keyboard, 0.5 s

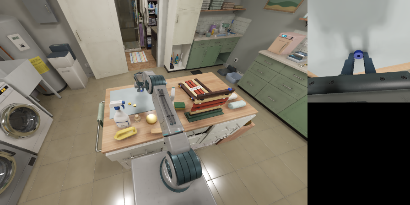R -127 702 805, -1 94 34, -100 -1 -2, 21. Base. Head -14 48. Camera 725, 0 74 67, 100 0 0

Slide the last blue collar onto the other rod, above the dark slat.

> d11 r42 s8 e2 l1 x9
